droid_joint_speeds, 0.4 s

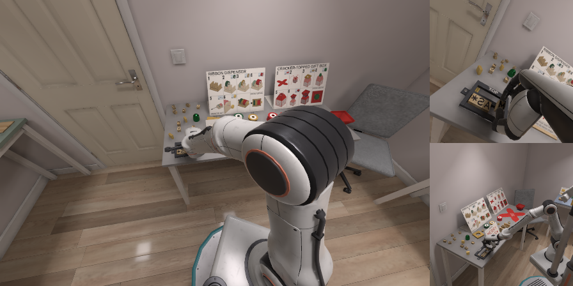R joints -55 19 120 -103 20 117, 460 480 53, 11 13 -98, 89 42 16, 11, tips 24 43 155, 25 88 157, 9 64 89, -14 61 80, -31 59 73. Torso joints 460. Base. Camera 13 183 721, 60 21 -77, 33 -95 0

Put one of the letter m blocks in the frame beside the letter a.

[0.00, 0.03, 0.00, -0.13, -0.01, 0.13, 1.00, 0.000, 0.000, 0.000, 0.000, 0.000, 0.000, 0.000, 0.000, 0.000, 0.000, 0.000, 0.000, 0.000, 0.000, 0.000, 0.000, 0.000, 0.000, 0.000]
